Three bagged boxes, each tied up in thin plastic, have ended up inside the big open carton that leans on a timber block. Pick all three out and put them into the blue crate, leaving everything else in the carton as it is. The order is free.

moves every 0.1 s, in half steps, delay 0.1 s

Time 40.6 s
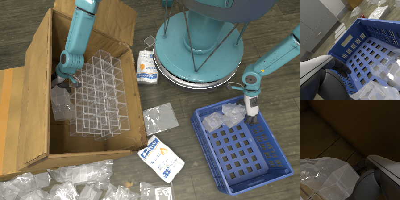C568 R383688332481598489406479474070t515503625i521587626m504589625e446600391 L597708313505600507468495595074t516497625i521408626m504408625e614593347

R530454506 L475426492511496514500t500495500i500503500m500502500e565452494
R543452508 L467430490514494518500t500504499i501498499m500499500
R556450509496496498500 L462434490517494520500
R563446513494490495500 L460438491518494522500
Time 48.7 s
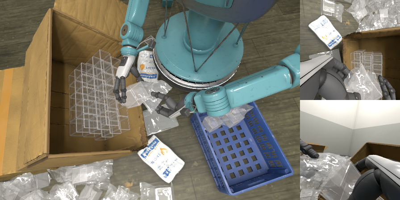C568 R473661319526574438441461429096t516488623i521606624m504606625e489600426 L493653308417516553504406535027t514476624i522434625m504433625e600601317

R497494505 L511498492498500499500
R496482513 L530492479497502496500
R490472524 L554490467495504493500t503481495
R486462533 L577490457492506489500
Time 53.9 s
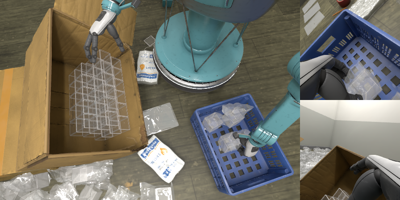C568 R453635345510581443425469442096t516488623i521606624m504606625e470581456 L590721280488588546471452583049t516486625i522422626m504422626e592600306

hold
hold
L501494494
L503474486
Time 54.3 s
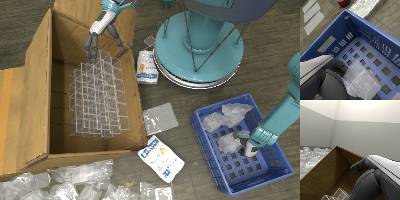C568 R453635345510581443425469442096t516488623i521606624m504606625e470581456 L590720280488588546471452583054t516488624i522419626m504419626e593600306

L506452478
L508432475495500497500
L505420480487500496500
L502416492478500494500e590450520
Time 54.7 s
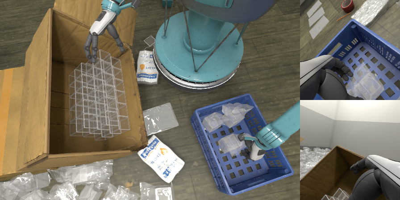C568 R453635345510581443425468442096t516488623i521606624m504606625e470581456 L592707275490590542470457585054t516488624i522419626m504419626e613591306

L499416502472500493500e575454528
L497418505470500494500
L497418505468500493500
L498420504469500491500
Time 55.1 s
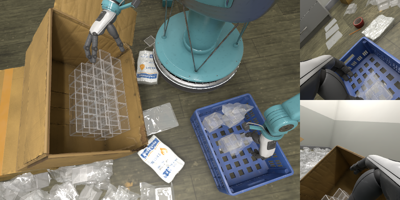C568 R453635345510581443425469442096t516488623i521606624m504606625e471581455 L592687275496598519469481593054t516488624i522419626m504419626e627582313

L498426504470500492500
L500440504477498493500e524478519
L500458504483498494500
L499480502
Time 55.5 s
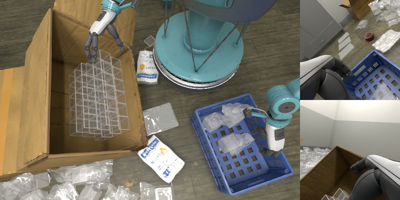C568 R453635345510581443425469442096t516488623i521606624m504606625e470581456 L592676274500600504467497594054t516488624i522419626m504419626e632578318

L501496503498500499500
hold
hold
hold
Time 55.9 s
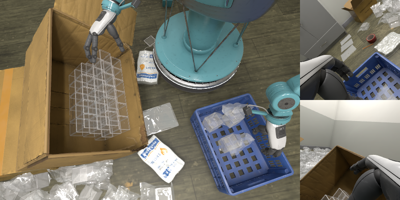C568 R453635345510581443425469442096t516488623i521606624m504606625e470581456 L592676275501600503467498594054t516488624i522419626m504419626e633577318

hold
hold
hold
hold
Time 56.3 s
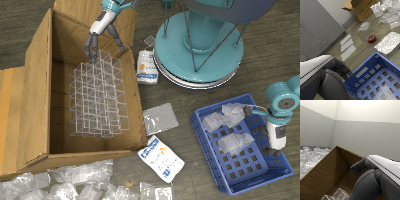C568 R453635345510581443425469442096t516488623i521606624m504606625e470581456 L592676275501600503467498594054t516488624i522419626m504419626e633577318

done
